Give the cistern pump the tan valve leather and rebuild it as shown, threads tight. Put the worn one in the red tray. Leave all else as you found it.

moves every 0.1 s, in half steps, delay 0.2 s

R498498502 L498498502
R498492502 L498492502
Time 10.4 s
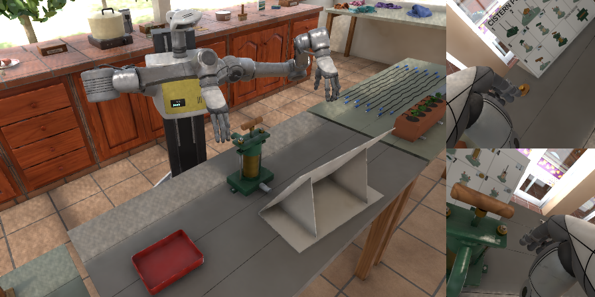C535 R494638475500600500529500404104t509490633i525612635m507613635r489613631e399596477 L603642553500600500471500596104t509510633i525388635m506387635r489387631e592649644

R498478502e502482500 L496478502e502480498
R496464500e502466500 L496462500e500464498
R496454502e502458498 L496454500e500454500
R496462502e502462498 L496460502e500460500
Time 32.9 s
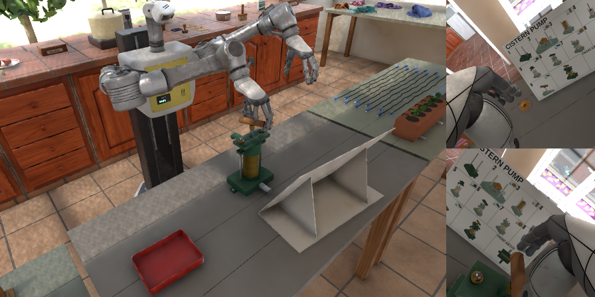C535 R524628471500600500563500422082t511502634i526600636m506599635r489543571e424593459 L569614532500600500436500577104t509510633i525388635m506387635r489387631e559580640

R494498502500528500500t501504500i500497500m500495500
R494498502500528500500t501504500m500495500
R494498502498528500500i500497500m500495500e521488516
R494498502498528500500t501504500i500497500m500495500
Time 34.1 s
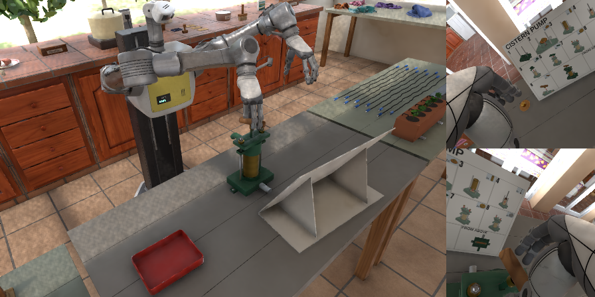C535 R522628471500600500507500400052t513516634i526588636m507580635r489543571e433580469 L569614532500600500436500577104t509510633i525388635m506387635r489387631e560580640

R492496503498528500500t501504500i500495500m500495500e521466537
R494496502500528500500t501504500i500494500m500495500e523468538
R494498502500528500500t501504500i500494500m500495500e523472538
R494498500500528500500t501504500i500494499m500495500e525474540
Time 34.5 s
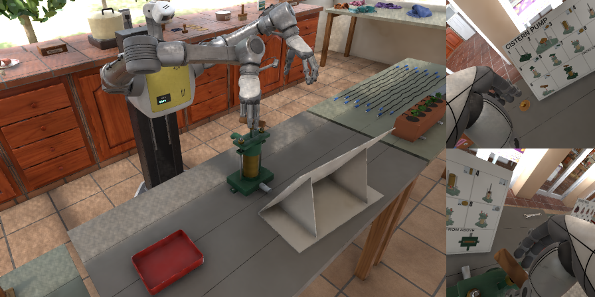C535 R521628471500600500487500401041t514521634i526582636m507574635r489543571e436573476 L569614532500600500436500577104t509510633i525388635m506387635r489387631e560580639

R494498500500528500500t501504500i500493500m500495500e525478540
R492496503500530500500t501504500i500494500m500495500e525482540
R492498503500528500500t501504500i500495500m500495500e524494530
Rt501504501i500494500m500499500
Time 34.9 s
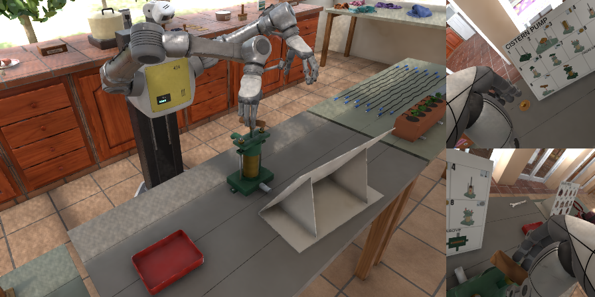C535 R521629472500600500467500406030t514525634i526574636m507568636r489543571e440566484 L569614532500600500436500577104t509510633i525388635m506387635r489387631e560580639

R496498500500506502500t501504500i500494499
Rt501504500i500494500
Rt501506500i500499500
Rt500506498i499497499m500496498r500500499
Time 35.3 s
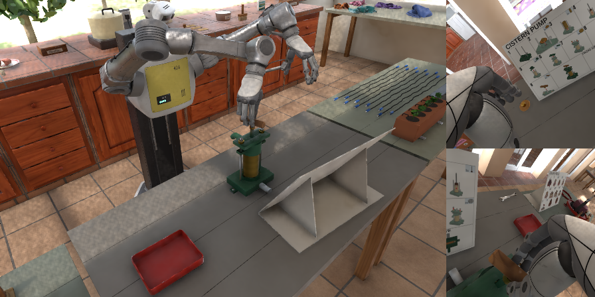C535 R520628472500600500457500410021t515530634i526568635m507566636r489543571e443565487 L569614532500600500436500577104t509510633i525388635m506387635r489387631e559580639

R498496500500492498500t501512496i499494497m499493497r500500497
R498496500500454498500t501516495i498490497m499490496
R496496500500414500500t501516495m499492497r500500497
R494496500500392500500t501515496r500500497
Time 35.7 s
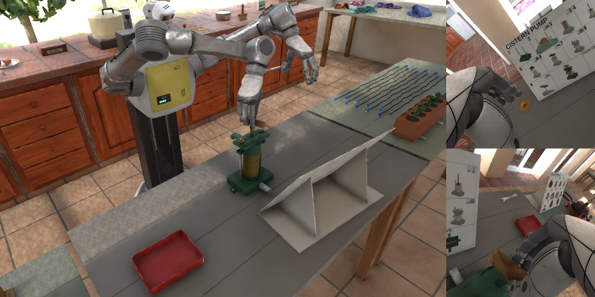C535 R521629472500600500462500408018t516532634i526567635m507565635r489543570e443565487 L569614532500600500436500577104t509510633i525388635m506387635r489387631e559580639

R494496500500388498500t501515496i499490497r500500497
R496496502502386498500t501515496m500493497r500500497
R496498502502386498500t500515496r500501497
R496498502502386498500t500515496r500501497e423544438
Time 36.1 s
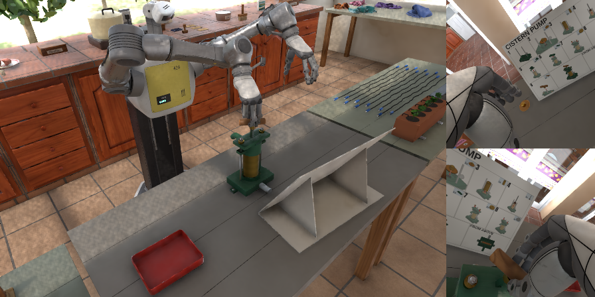C535 R521628471499600499535500406018t516533634i525568636m506565635r489543566e427565475 L569614532500600500436500577104t509510633i525388635m506387635r489387631e559580639

R494496502502386498500t500514496r500501497
R494496504502388500500t500514496
R494496502504394498500t500513496i499488496m500491496r500501498
R496484500504430498500t500513496
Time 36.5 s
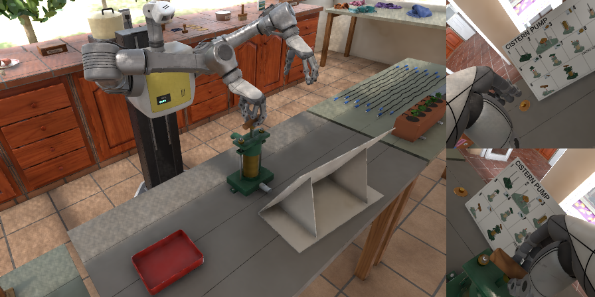C535 R521628471499600499592500461017t516533634i525568636m507566635r489544562e411573462 L569614532500600500436500577104t509510633i525388635m506387635r489387631e559580640

R496470500t500513496r500502499
R496458502502494500500t500515495i498492497
R496460502t500516495m499493497e505482510
R498474500t500516496e505488508
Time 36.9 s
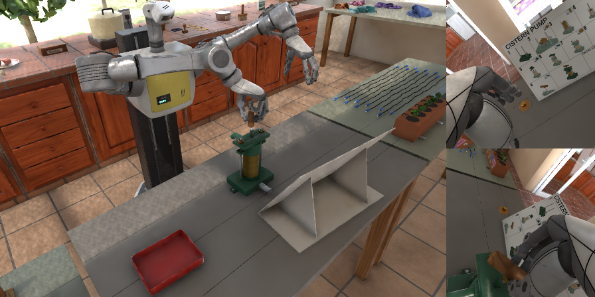C535 R520624472500600500600500501017t515532634i526566635m507564635r489546560e407579458 L569614532500600500436500577104t509510633i525388635m506387635r489387631e559580640

Rt500516496
Rt500516496
Rt500516495m500494498
R496498498500502500500t500516495
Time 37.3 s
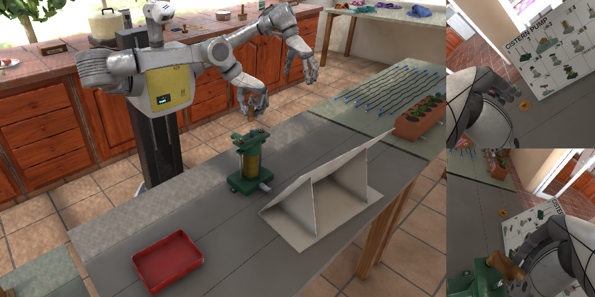C535 R521620472500600500600500501017t515532634i525566635m506564635r489547560e407576460 L569614532500600500436500577104t509510633i525388635m506387635r489387631e559580640

R494502478500508500500t499516495
R494508450500516502500t499516495
R494522422500524502500t499516495
R493536406500528502500t499516495
